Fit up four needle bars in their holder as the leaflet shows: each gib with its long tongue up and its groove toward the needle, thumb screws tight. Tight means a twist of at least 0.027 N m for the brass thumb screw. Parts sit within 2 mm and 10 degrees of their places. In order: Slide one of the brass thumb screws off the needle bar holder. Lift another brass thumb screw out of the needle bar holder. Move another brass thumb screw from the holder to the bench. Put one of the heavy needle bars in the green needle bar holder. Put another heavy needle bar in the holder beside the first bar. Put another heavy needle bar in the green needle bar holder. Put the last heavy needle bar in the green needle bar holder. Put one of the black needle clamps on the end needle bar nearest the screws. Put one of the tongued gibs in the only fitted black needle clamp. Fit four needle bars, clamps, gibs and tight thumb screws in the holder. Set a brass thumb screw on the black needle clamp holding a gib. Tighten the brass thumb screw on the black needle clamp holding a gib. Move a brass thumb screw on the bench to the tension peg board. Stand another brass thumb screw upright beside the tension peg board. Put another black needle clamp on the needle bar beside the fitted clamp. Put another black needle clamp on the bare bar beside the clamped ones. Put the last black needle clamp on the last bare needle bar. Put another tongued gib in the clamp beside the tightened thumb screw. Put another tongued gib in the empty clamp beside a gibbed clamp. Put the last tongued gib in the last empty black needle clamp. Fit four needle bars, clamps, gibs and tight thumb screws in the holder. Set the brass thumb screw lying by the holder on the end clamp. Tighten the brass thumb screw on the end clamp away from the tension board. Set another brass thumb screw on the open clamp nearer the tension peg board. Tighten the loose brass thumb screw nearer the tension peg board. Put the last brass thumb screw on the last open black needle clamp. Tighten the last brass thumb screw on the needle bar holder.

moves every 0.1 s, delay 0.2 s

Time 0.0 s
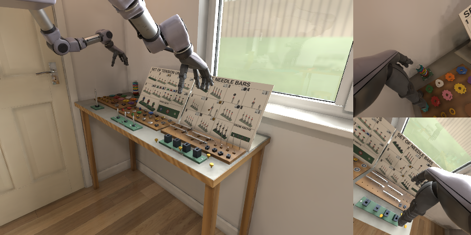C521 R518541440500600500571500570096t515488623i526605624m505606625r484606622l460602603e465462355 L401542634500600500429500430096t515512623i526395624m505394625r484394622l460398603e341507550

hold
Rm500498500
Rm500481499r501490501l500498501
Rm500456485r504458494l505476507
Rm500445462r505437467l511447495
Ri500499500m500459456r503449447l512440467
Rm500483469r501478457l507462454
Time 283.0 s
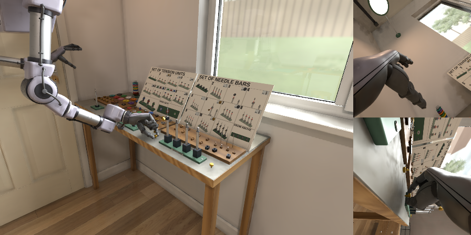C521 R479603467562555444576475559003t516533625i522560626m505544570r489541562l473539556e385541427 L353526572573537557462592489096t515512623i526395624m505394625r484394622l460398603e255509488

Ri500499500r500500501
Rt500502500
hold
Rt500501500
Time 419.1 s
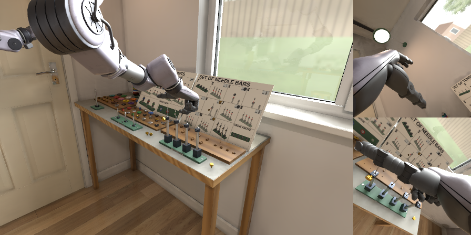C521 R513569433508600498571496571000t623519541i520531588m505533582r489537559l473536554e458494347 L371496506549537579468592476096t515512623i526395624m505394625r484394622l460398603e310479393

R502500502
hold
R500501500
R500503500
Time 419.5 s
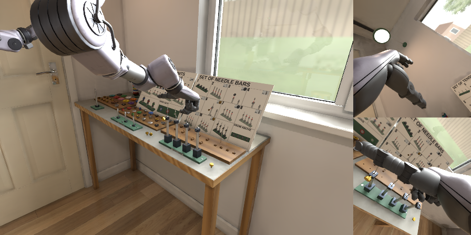C521 R513569433508600498571496571000t623519541i520531588m505533582r489537559l473536554e459494348 L371496506549537579468592476096t515512623i526395624m505394625r484394622l460398603e310479393

R500505500
hold
hold
hold
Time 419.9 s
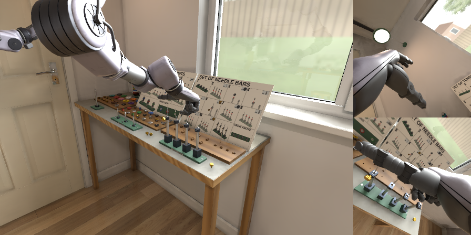C521 R513570433508600498571496571000t623519541i520531588m505533582r489537559l473536554e459494348 L371496506549537579468592476096t515512623i526395624m505394625r484394622l460398603e310479393

R500501500
R500502500
R500503500
R500504500
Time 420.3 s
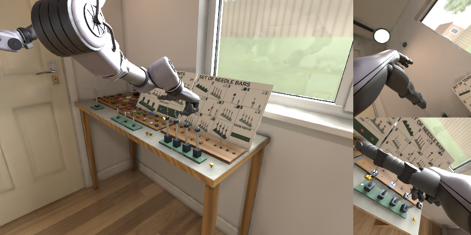C521 R513570433508600498571496571000t623519541i520531588m505533582r489537559l473536554e458495348 L371496506549537579468592476096t515512623i526395624m505394625r484394622l460398603e310479393

R500504500
hold
R500501500
hold
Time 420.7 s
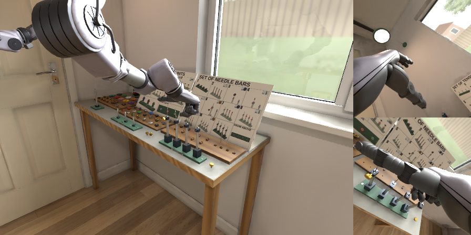C521 R513572433508600498571496571000t623519541i520531588m505533582r489537559l473536554e458495349 L371496506549537579468592476096t515512623i526395624m505394625r484394622l460398603e310479393

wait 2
R499500499
R498500498
R496500496
R495500495
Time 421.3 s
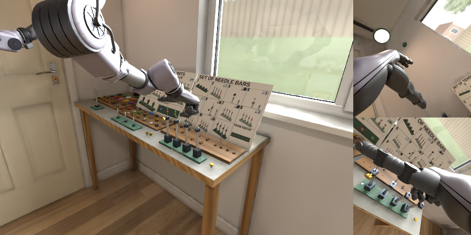C521 R513572433508600498571496571000t623519541i520531588m505533582r489537559l473536554e458495349 L371496506549537579468592476096t515512623i526395624m505394625r484394622l460398603e310479393

R495500494
R495500494
R496500496
R497500497
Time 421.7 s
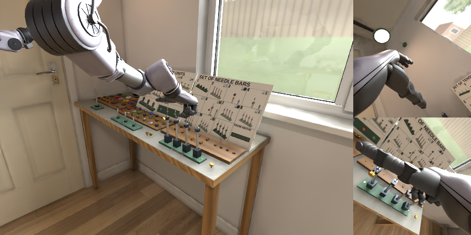C521 R511572431508600498571496571000t623519541i520531588m505533582r489537559l473536554e456494348 L371496506549537579468592476096t515512623i526395624m505394625r484394622l460398603e310479393

R498500499
R499500499
hold
hold
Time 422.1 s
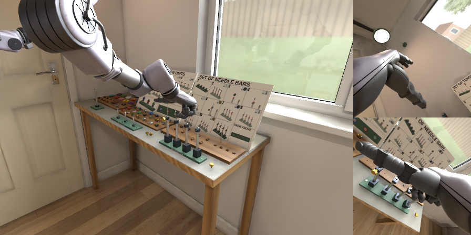C521 R510572430508600498571496571000t623519541i520531588m505533582r489537559l473536554e455493347 L371496506549537579468592476096t515512623i526395624m505394625r484394622l460398603e310479393

hold
hold
hold
R500498500
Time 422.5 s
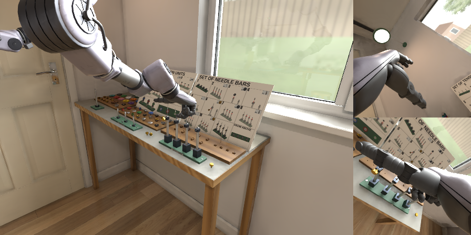C521 R510572430508600498571496571000t623519541i520531588m505533582r489537559l473536554e455493347 L371496506549537579468592476096t515512623i526395624m505394625r484394622l460398603e310479393

R500495500
R500491500
R500487500
R500481500
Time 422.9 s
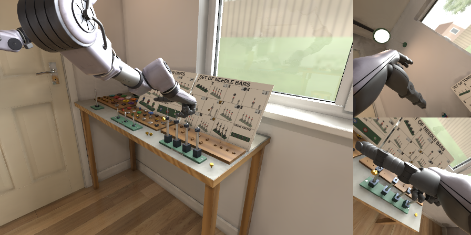C521 R510571430508600498571496571000t623519541i520531588m505533582r489537559l473536554e455493346 L371496506549537579468592476096t515512623i526395624m505394625r484394622l460398603e310479393

R500477500
R500475500
R500477500
R500480501
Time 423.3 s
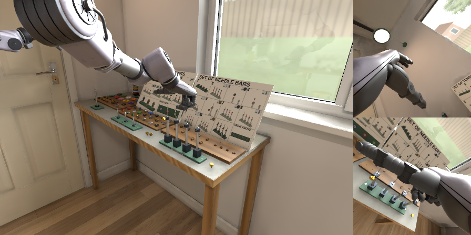C521 R510562430508600498571496571000t623519541i520531588m505533582r489537559l473536554e457490343 L371496506549537579468592476096t515512623i526395624m505394625r484394622l460398603e310479393

R500485500
R500492500
hold
hold
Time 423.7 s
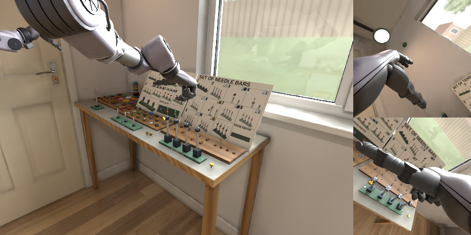C521 R510555430508600498571496571000t623519541i520531588m505533582r489537559l473536554e459487340 L371496506549537579468592476096t515512623i526395624m505394625r484394622l460398603e310479393

B501500499
B503498489
B508494472
B514489455
B518486443
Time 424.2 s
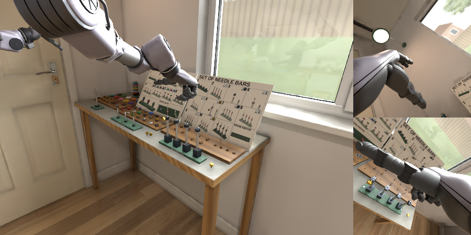C521 R511555428508600498572496569000t623519541i520531588m505533582r489537559l473536554e459487340 L373496508550537578468592477096t515512623i526395624m505394625r484394622l460398603e310479394

B517486443
B514488451
B510492467
hold
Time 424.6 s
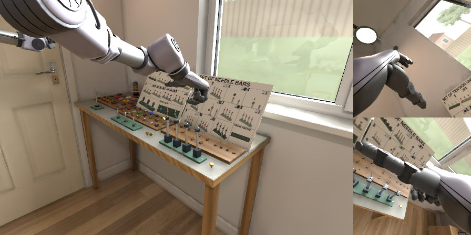C521 R519554415508600497582496557000t623519541i520531588m505533582r489537559l473536554e455486336 L396496515562537570465592482096t515512623i526395624m505394625r484394622l460398603e315479412

hold
hold
hold
hold
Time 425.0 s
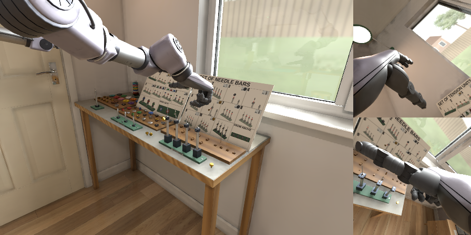C521 R521555411507600496584496554000t623519541i520531588m505533582r489537559l473536554e453486334 L402496516564537567464592484096t515512623i526395624m505394625r484394622l460398603e318479419

hold
R504500505500499500500
R510501512500497501500
R518503523501495502500
R524506531501495502500
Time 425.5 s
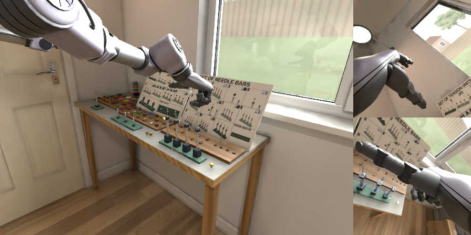C521 R521555412507600496584496554000t623519541i520531588m505533582r489537559l473536554e453487335 L402496516564537567464592484096t515512623i526395624m505394625r484394622l460398603e318479419

R531510540501494502500
R534513545501494502500
R534518545501495502500
R532524543500495502500
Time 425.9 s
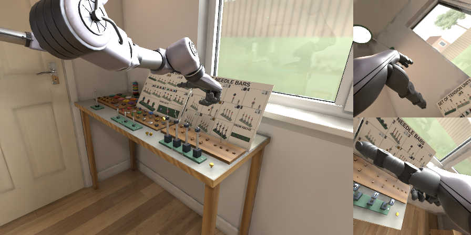C521 R531557424505600498580497560000t623519541i520531588m505533582r489537559l473536554e463497345 L402496516564537567464592484096t515512623i526395624m505394625r484394622l460398603e318479418

R530532540501495502500
R526539535501495501500
R520545526501496501500
R514546519501497501500
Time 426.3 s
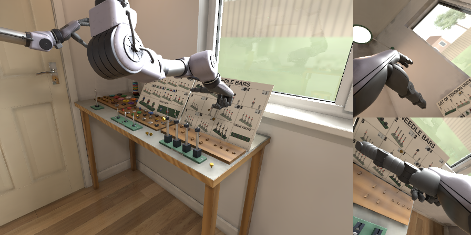C521 R545567443501600499575499566000t623519541i520531588m505533582r489537559l473536554e474508366 L402496516564537567464592484096t515512623i526395624m505394625r484394622l460398603e318479418

R509542511500498500500
R504535505
R501524501
R500514500
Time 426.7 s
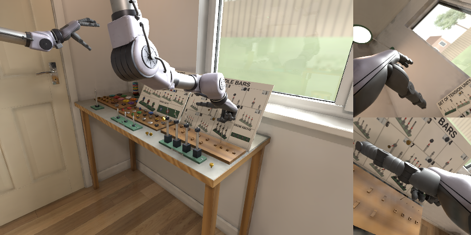C521 R552586451500600500571500570000t623519541i520531588m505533582r489537559l473536554e479512382 L402496516564537567464592484096t515512623i526395624m505394625r484394622l460398603e318479418

R500506500
hold
hold
hold
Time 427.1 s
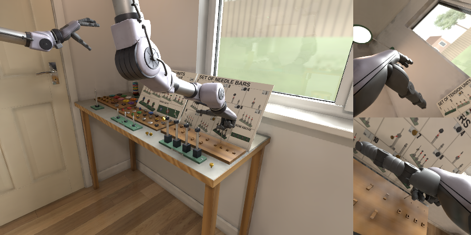C521 R553593452500600500571500570000t623519541i520531588m505533582r489537559l473536554e479512386 L402496516564537567464592484096t515512623i526395624m505394625r484394622l460398603e318479419

hold
R500501499
R500503499
R500506499
R500508500
R500509500
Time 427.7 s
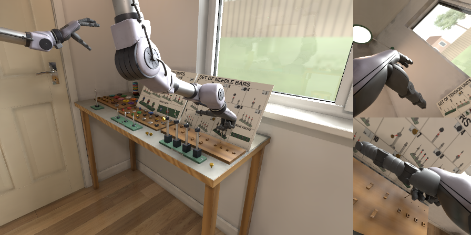C521 R553593451500600500571500570000t623519541i520531588m505533582r489537559l473536554e479512386 L402496516564537567464592484096t515512623i526395624m505394625r484394622l460398603e318479419

R500509500
R500510500
R500510500
R500508500
